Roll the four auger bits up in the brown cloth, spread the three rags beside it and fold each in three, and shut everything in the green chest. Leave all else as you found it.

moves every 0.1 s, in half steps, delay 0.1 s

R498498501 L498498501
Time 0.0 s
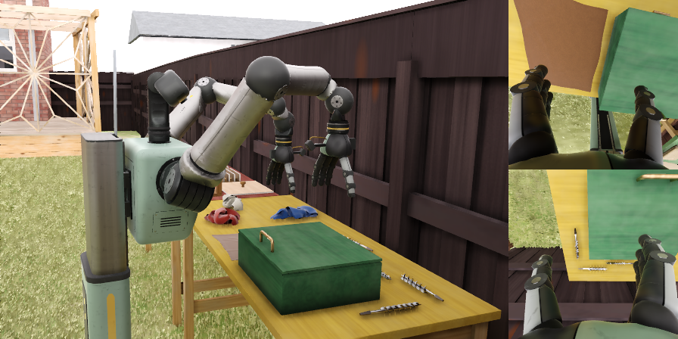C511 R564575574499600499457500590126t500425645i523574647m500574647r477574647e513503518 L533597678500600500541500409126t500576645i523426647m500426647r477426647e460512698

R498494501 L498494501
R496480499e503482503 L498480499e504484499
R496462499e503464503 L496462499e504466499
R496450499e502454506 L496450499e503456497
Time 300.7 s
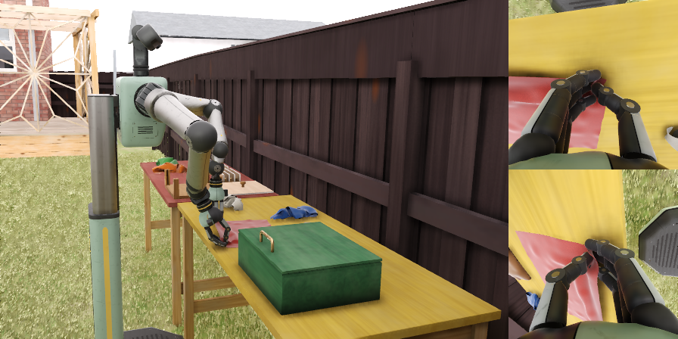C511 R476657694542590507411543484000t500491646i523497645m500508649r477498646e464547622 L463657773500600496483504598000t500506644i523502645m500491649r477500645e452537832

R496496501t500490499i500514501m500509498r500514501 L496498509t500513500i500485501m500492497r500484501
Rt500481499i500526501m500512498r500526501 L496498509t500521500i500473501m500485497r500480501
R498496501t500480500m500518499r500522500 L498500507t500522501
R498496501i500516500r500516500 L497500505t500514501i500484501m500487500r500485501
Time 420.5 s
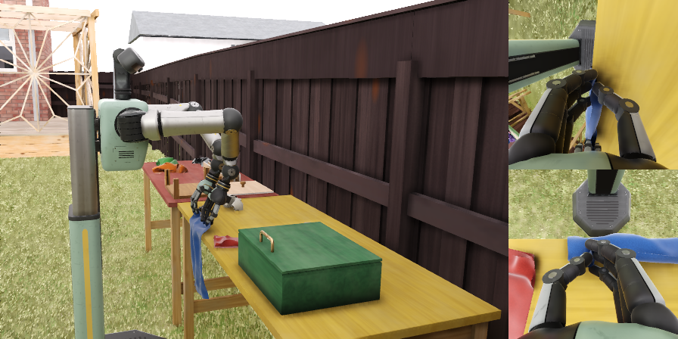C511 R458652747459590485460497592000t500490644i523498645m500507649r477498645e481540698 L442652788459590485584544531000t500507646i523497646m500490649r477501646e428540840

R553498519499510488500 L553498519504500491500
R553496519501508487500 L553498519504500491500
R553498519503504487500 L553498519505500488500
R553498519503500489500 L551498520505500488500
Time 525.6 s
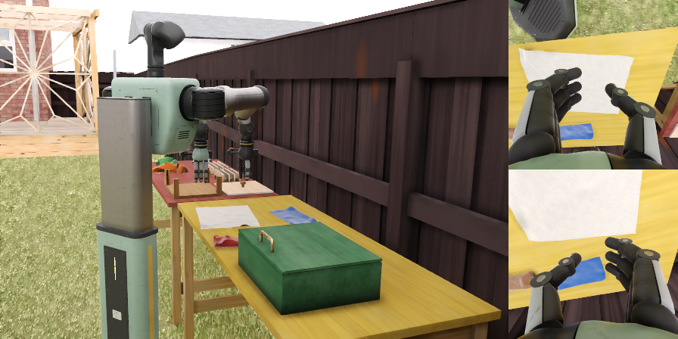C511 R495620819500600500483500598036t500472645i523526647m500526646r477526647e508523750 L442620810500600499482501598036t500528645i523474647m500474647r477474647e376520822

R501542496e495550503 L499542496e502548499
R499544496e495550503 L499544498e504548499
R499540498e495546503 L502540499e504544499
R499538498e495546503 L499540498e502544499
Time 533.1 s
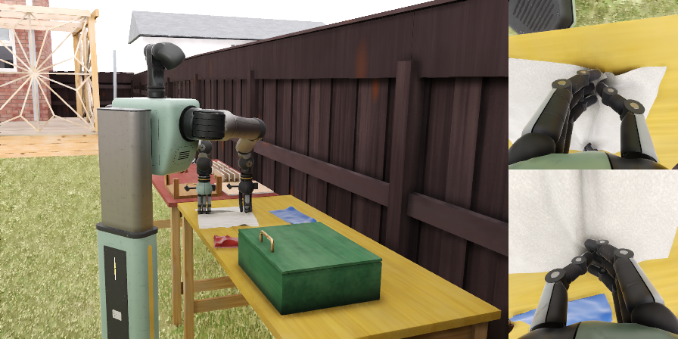C511 R495659818500600502483498598000t500492645i523496645m500504649r477496645e505553751 L446659808500600498483502599000t500512645i523502646m500495647r477502645e383550821

hold
R496488501502500501500t500506497i500502500m500494497r500502501
R491482506t500496499i500513502m500505499r500513502
R491486506504500501500t500485500i500524502m500521501r500525502
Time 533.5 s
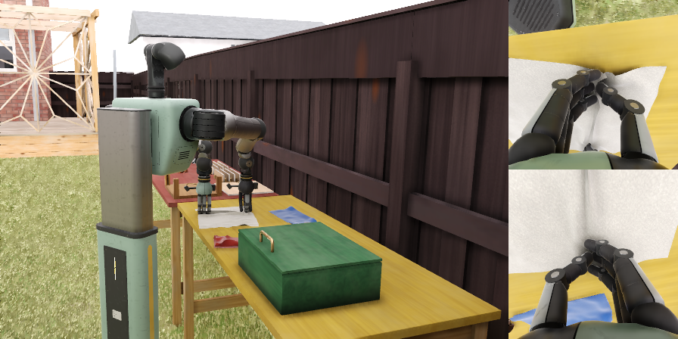C511 R495657819499600503483497598000t500492645i523497645m500505649r477497645e505552750 L446659808500600498483502599000t500512645i523502646m500495647r477502645e383550821

R493494504t500483500i500528501m500521499r500528501
R496498501t500483500i500520500m500516498r500520500
R498500499t500489500i500512500m500508498r500511500
R499502498i500505500
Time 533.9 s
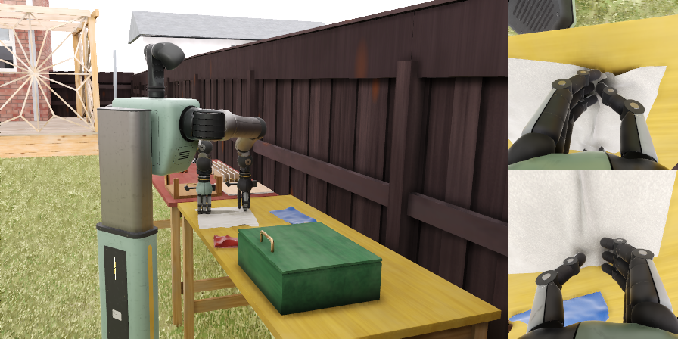C511 R493656820499600505483495598030t500476645i523524647m500524647r477524647e505552751 L446659808500600498483502599000t500512645i523502646m500495647r477502645e383550821

R501502498
hold
R499500496
R499502496
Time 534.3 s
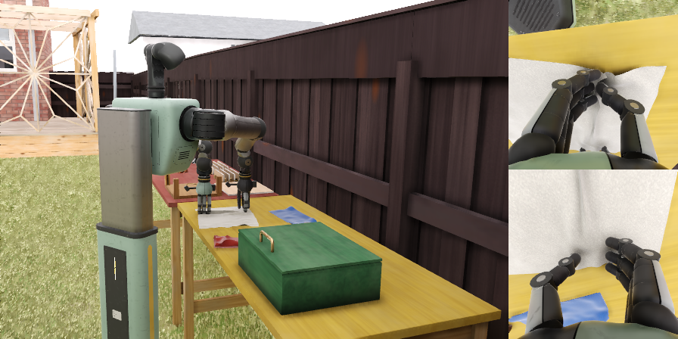C511 R493657820499600505483495598037t500472645i523527647m500526647r477526647e505553751 L446659808500600498483502599000t500512645i523502646m500495647r477502645e383550821

hold
R501502498
R499502498
R499504498
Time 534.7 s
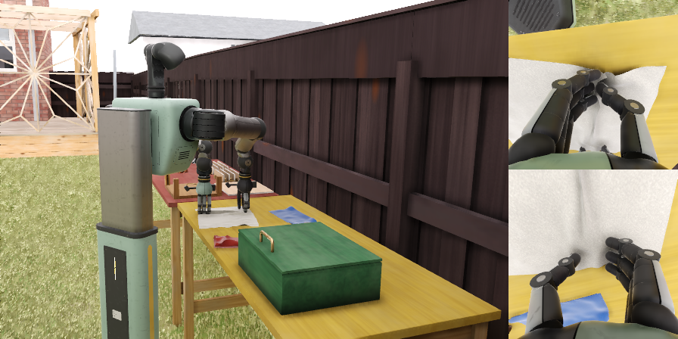C511 R493658820499600505483495598037t500471645i523527647m500527647r477526647e505553751 L446659808500600498483502599000t500512645i523502646m500495647r477502645e383550821

hold
R499502496
hold
hold
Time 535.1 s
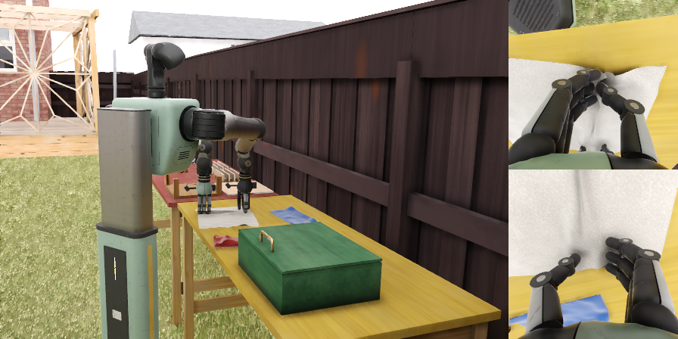C511 R493658820499600505483495598037t500471645i523527647m500527647r477526647e505554751 L446659808500600498483502599000t500512645i523502646m500495647r477502645e383550821

hold
R499500498
R499506498502500499500
R499510498
R501508498
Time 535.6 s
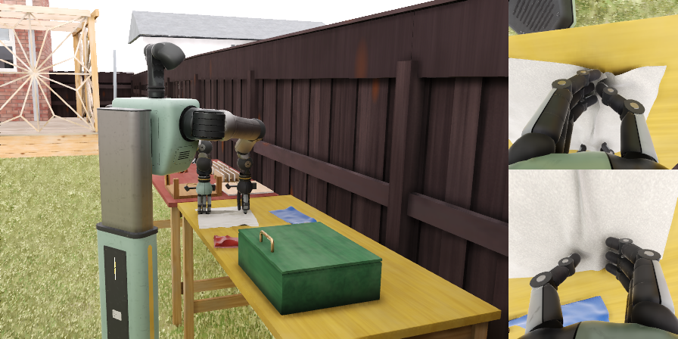C511 R493659821499600505483495598037t500471645i523527647m500527647r477526647e505554751 L446659808500600498483502599000t500512645i523502646m500495647r477502645e383550821

R501506498
hold
hold
hold
R501504498t500503500i500496500m500496500r500496500
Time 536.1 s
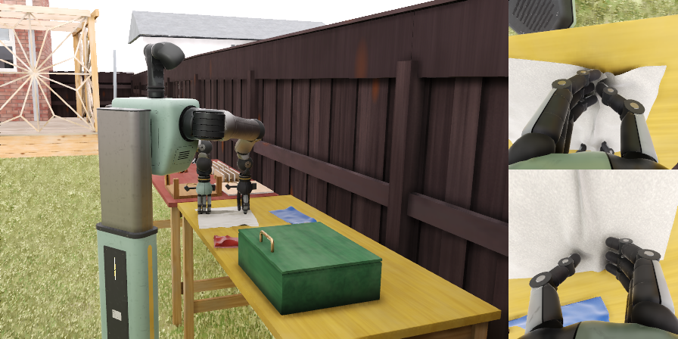C511 R493660820499600505483495598037t500472645i523527647m500527647r477526647e504555751 L446659808500600498483502599000t500512645i523502646m500495647r477502645e383550821

R501504496t500504500i500495500m500495500r500495500
Ri500495500m500495500r500495500
R501502496t500504501i500495500m500495500r500495500
R501502496i500495500m500495500r500495500
